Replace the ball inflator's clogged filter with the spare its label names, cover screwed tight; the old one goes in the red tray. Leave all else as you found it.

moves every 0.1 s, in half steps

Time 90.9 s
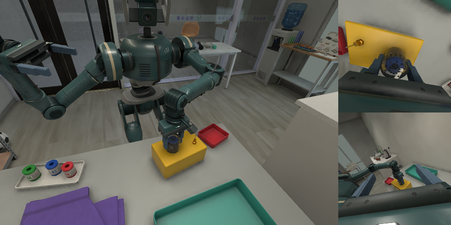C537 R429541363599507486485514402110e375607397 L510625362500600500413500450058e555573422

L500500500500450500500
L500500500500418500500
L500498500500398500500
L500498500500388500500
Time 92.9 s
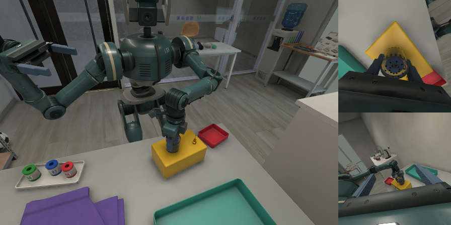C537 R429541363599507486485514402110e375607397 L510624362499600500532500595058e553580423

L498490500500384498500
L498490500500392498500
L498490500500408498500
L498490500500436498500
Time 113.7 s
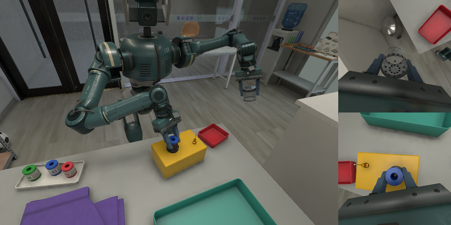C537 R511623362531591471432500427040e424597366 L606597422527593475417536542059e602550510

R500458502 L500498502
R502452502498498498500
R503436506
R518430518500492500500
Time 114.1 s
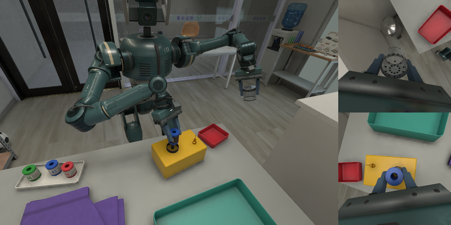C537 R511612363533590471433500426040e426593364 L606597422527593475417536542059e602550510

R540438531500486502500
R565462546500484502500e567462492
R581488561500484500500e577470500
R587504563500482500500e580486508
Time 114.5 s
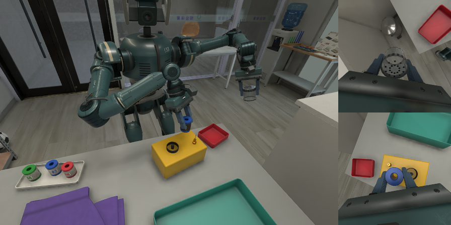C537 R526605373535590475442500419040e439586363 L606597422527593475417536542059e602550510

R591510566502482500500e585498517
R589512564500482500500e586500525
R589512566500482500500e581500528
R587512565500484500500e577498532
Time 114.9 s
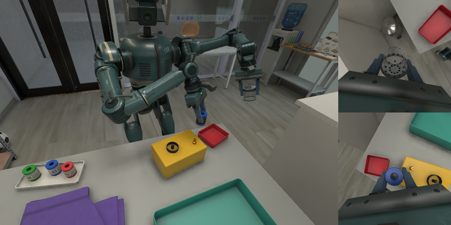C537 R544607386537591480453500412040e458585368 L606597422527593475417536542059e602550510

R589512566500484498500e578496538
R589516564500482498500e573498541
R583526561500482498500e563502542
R570550551500482500500
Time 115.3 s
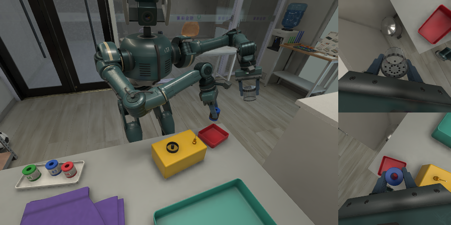C537 R562612399540590485464500407040e474584376 L606597422527593475417536542059e602550510

R554572539500482500500
R531588522500484498500
R513592510500486498500
R502576502500490500500
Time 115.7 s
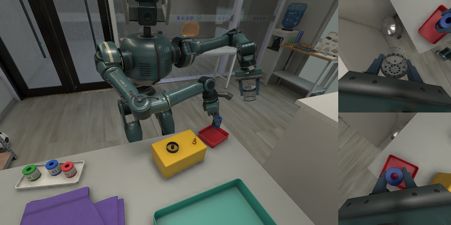C537 R568630404542590489475500403040e477591381 L606597422527593475417536542059e602550510

R500552500500494500500
R500524500
hold
hold
R498500500
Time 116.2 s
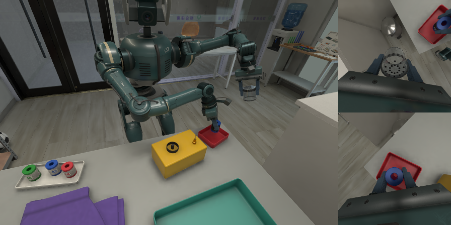C537 R568635404542590490476500403040e476595382 L606597422527593475417536542059e602550510

hold
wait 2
R500514500
R500530500
R500542498
